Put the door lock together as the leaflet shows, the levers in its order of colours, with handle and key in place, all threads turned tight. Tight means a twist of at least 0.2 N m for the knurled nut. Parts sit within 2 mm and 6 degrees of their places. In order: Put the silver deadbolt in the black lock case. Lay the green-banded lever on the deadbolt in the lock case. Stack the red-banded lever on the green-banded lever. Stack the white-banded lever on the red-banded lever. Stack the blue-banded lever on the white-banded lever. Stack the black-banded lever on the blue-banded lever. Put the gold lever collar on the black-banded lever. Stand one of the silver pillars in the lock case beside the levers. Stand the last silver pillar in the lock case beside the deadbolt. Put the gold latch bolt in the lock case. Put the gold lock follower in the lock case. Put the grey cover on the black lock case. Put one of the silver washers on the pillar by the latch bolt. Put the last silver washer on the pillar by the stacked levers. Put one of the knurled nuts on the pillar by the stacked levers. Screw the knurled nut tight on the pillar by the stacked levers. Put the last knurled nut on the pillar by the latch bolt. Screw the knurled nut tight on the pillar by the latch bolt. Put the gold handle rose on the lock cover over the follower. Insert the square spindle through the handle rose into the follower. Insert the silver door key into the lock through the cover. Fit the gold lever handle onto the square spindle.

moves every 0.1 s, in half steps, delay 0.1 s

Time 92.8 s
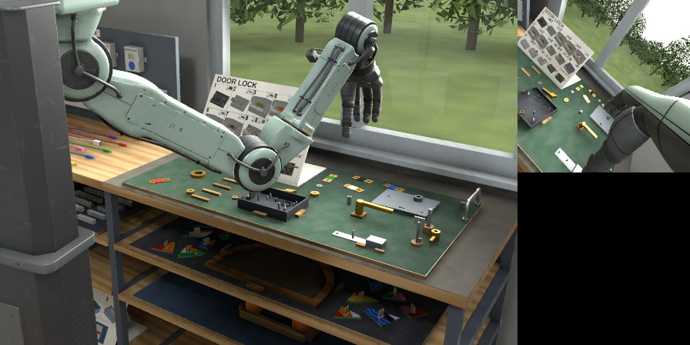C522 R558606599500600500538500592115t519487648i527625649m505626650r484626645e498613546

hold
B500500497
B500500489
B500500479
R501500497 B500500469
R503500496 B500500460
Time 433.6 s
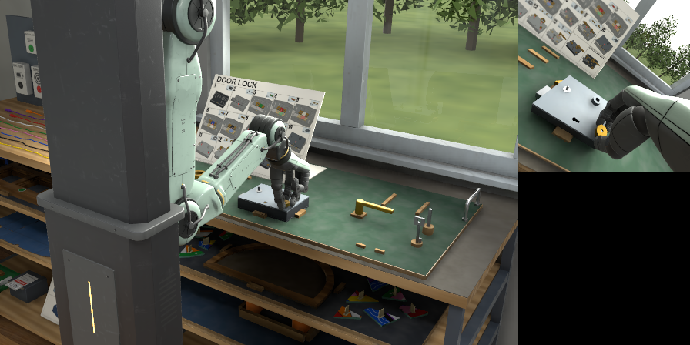C522 R520668623500600500563500578016t518536648i530572650m508570649r487548573e457637529

R499500503502560499500r500501497
R499500503499562498500
R499500503497566499500t504517495r500501497
R500500504498570501500
R500498504500576500500
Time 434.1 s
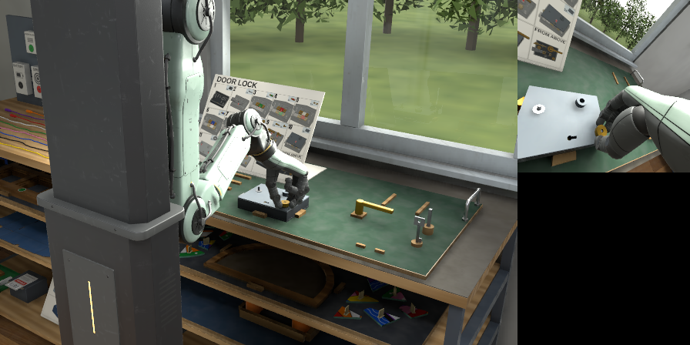C522 R520668622500600501593499535016t517536648i530572650m508570649r487550569e461637533

R499500503500584500500t508516496r500501499
R498498505499564498500
R498498505497530499500
hold
hold
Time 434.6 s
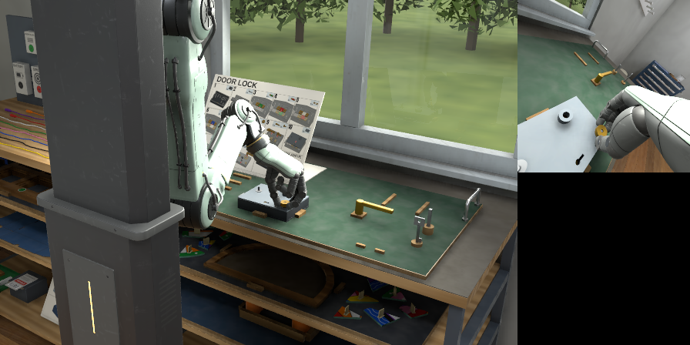C522 R520668622501600500596499473016t516537648i530572650m508571649r487551567e466637547

Rt504511497i499494498m500495498
R501500506500498500500t501503499i500498499m500498499
R501500506500496500500t499500500i500501500m500501500
R500500504500494500500t500499500
R500500504500490500500i500501500m500501500
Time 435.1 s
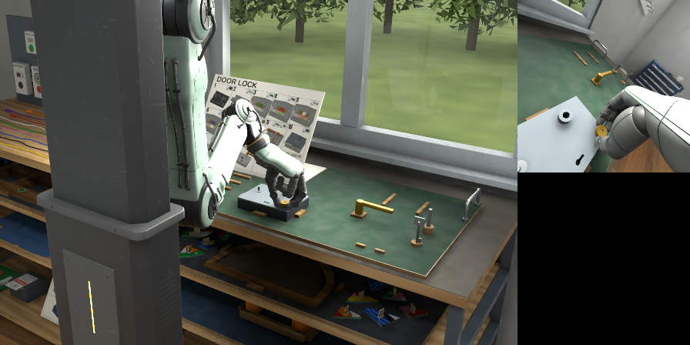C522 R520668622501600500596499473018t516536648i530573650m508571650r487551567e466637548

R499500503500480500500t501499500i500501500m500501500
R501500502500456500500t501497500i500503500m500503500
R500500500500432500500t502494500i500506500m500508499r500499504
R499500498500426500500t503494500m500509499r500499506
R499500498500430500500t502497500i500504500m500506500r500499506
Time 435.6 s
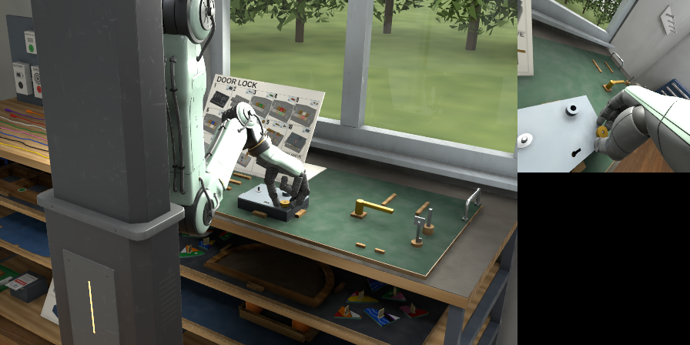C522 R520668623500600500600500506025t517532648i530576650m508576650r487551568e463637539

R500500500502434499500t502500500m500501500r500499507
R500500500503438501500t501503500m500499500r500499506
R500500500501440502500m500499500r500499505
R502500499500442500500r500499503
R501502497502444499500
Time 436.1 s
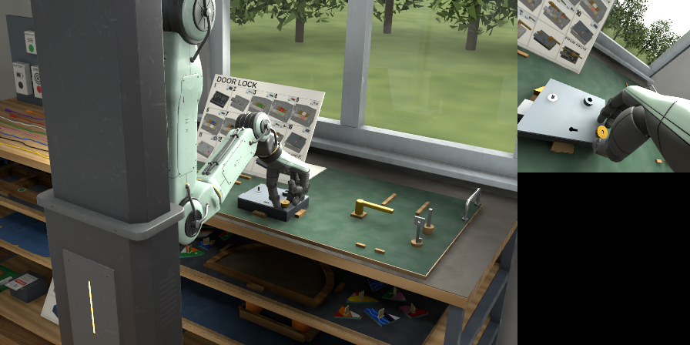C522 R520668623500600500581500559031t519530648i530580650m508581649r487549578e458637530

R499502498502444499500
R500500500500444500500
R500500500500442500500
R500500500501438502500
R500500500499434503500
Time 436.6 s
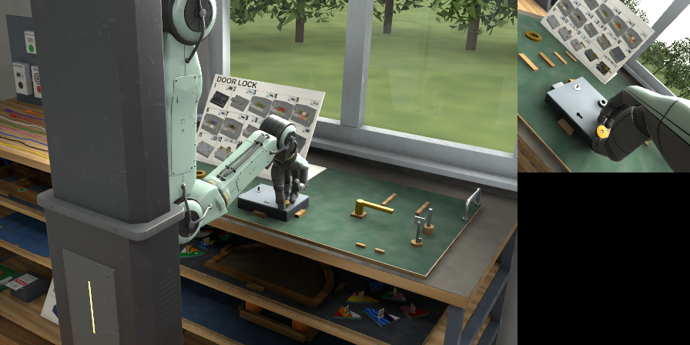C522 R520668623501600500533499594030t520532648i530580650m508581649r487548580e458637533

R503500501498428501500
R503500501500422500500
R500500500498416501500
R500500500498410501500
R502500499498418501500
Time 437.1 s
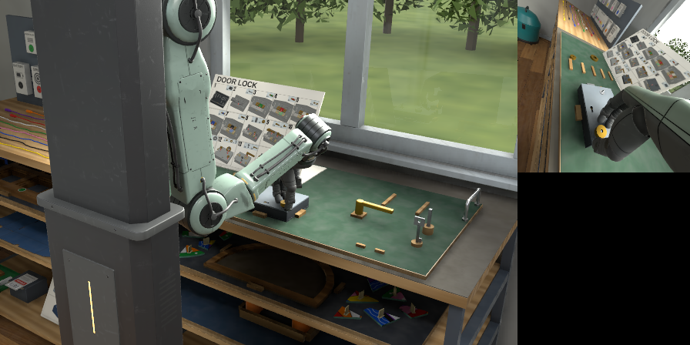C522 R520668623500600501463499593030t520532648i530580650m508581649r487548580e472637545

R500500500498454501500
R498500501498486501500
hold
hold
hold
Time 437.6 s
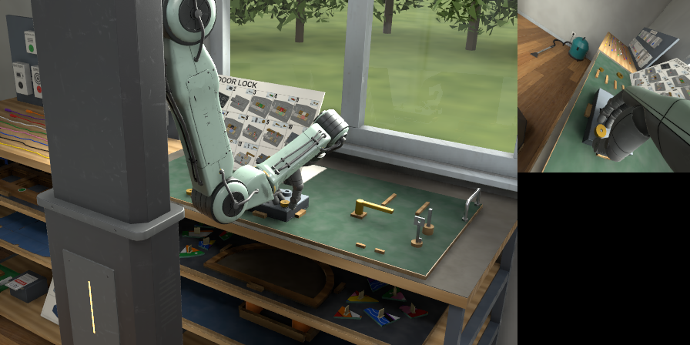C522 R520668623500600501431500572030t520532648i530580650m508581649r487548580e481635552

R501498502t500499500
Rt500502500i500497500m500497500
R499498498t500503500i500496500m500496500
R501500497500502500500i500496500
R504500498500516500500t500503500i500496500m500496500
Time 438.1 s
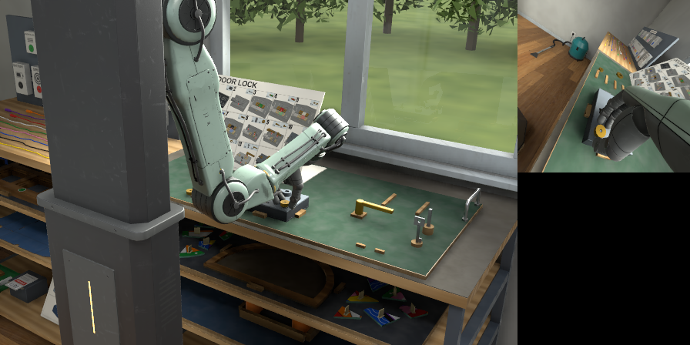C522 R520668623500600500431500572027t520533648i530578650m508579649r487548580e481635552

R506500499500530500500t500503500i500496500m500496500
R504500498500534500500i500501500
R501498497500536500500t500503501m500496501
R501500497500536500500t500503501m500496501
R500500500500536500500t500504500i500499500m500501500
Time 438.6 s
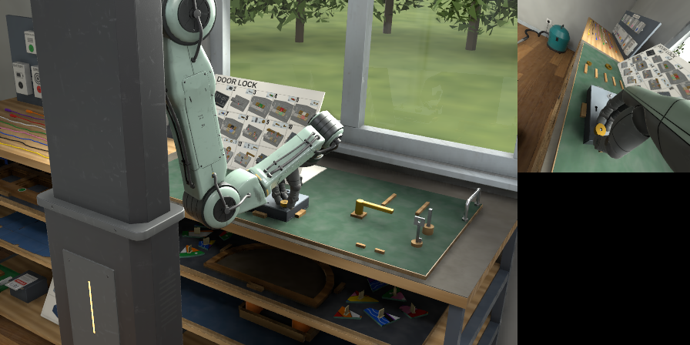C522 R521668622500600500451500587020t520537648i531577650m508574650r487548580e476636548

R499500498500536500500t500505498i500497499m500498498
R497500499502536499500t502514495i499492498m500494496r500500497
R497500499502536499500t504523491i498487496m500489495r500500496
R497500499500536500500t504525491i498487496m500489496
R496500500500536500500i498487496r500500496
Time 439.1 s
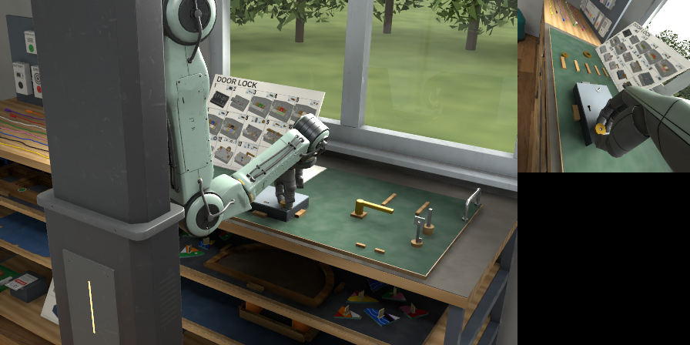C522 R521668622500600501484499599014t518540648i531576650m508570648r487548577e467637541

R496498502499536498500t505523492m499492497
R496498500499536498500t505524492i498487496r500500497
R496500500502532499500r500501497
R496498502502520499500
Rt506524491r500501497
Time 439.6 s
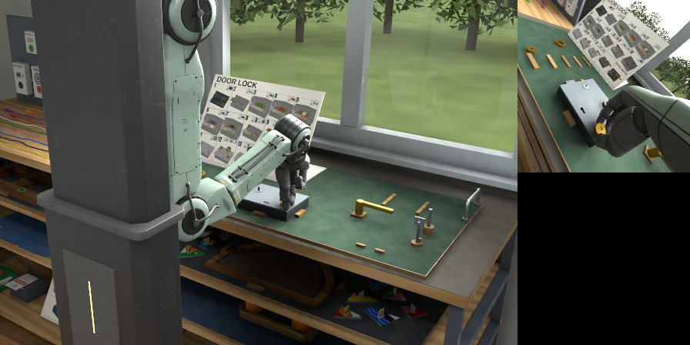C522 R521668622500600501518499598013t518540648i531575650m507568648r487549572e460637535

hold
Rr500501497
R499498503500502500500
R499500503500514500500
R497500504500528500500i498486495m500494497r499502499
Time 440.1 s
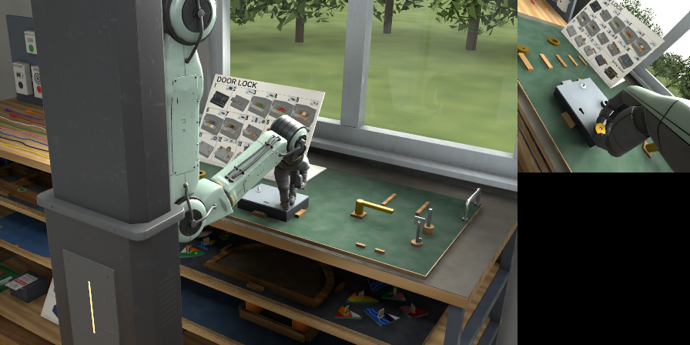C522 R520668622500600501522499597012t518540648i531576650m507568648r487550568e459637534

R496498502500534500500
R496498502500536500500
R497498504500536500500
R496498505500536500500
R496498505499536498500
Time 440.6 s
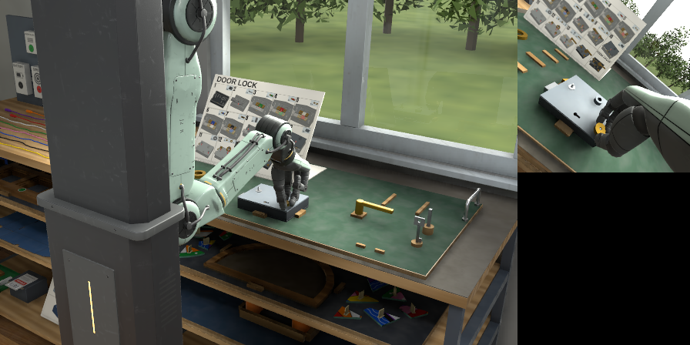C522 R520668621500600501548500588012t518540648i531576650m507568648r486552567e456637530

R497498504499534498500
R498498505500522500500t507524491
hold
hold
R498498505500514500500
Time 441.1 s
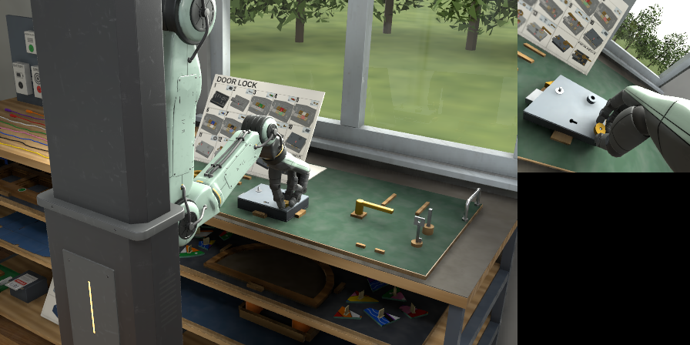C522 R520668621500600500570500571012t519540648i531576650m507568648r486552567e456637528

R498498505500530500500t507524491i497486495m500495498
R497498506500536500500
R497498506500536500500
R499498507500536500500
R499498507500536500500
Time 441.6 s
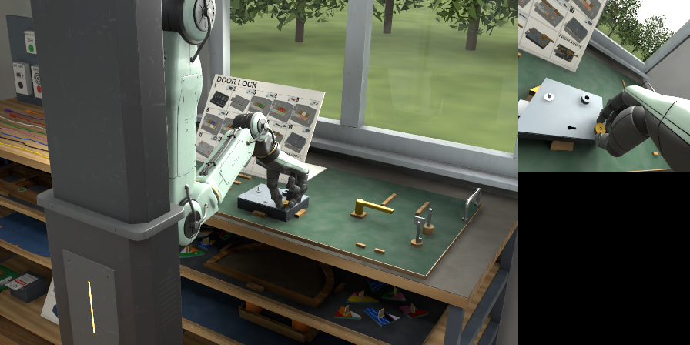C522 R520668621500600500586500551013t519540648i531576650m507568648r486552567e458637529

R497498508500536500500
R499498507500534500500
R499498507500520500500
hold
hold
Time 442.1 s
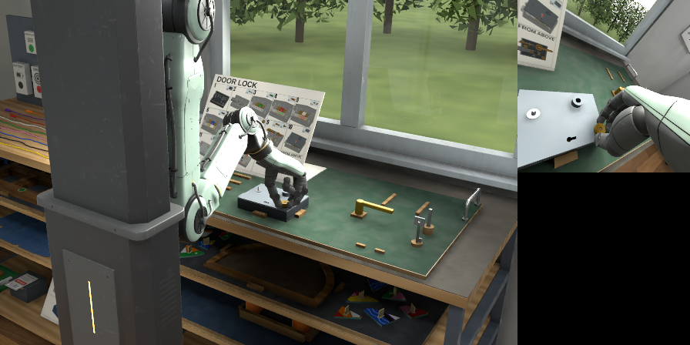C522 R519668621500600501597499524012t519540648i530576650m507567648r486552567e461637533

R503498510t505518494i498488497m500497499
R505498513t502506498i499496499m500499499
R504498512500496500500t501500500i500501500m500501500
R504498512500494500500t500501500
R503498510500490500500t501501500i500502500m500502500
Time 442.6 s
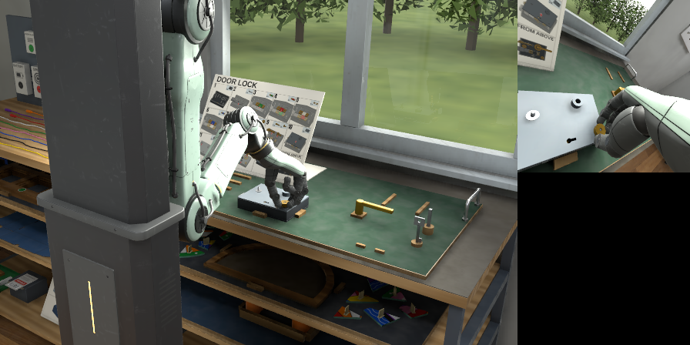C522 R520668622500600500597500525015t519538648i530576650m507567648r486552567e461637534

R500498509500482500500t501501499i500502500m500502500
R499500507500464500500t502500499i500504500m500504500
R501500506500446500500t503497499i500506500m501511501r500498503
R500500504500440500500t503496500i500504501m501514502r500499506
R499500503502440499500i500502500r501499506
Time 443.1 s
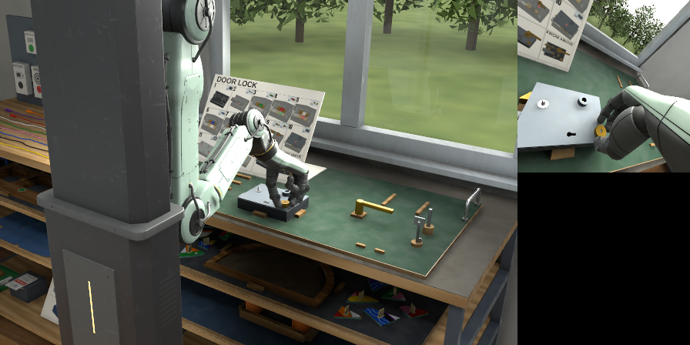C522 R520668622500600500587500549024t518534648i530580650m507573648r486552568e459637530

R500500500502442499500i500499500m501503501r501499507
R502500499500442500500i500498500r500499506
R500500500501442502500t499500500m500498500r500498505
R500502500501440502500r500499503
R500500500500438500500
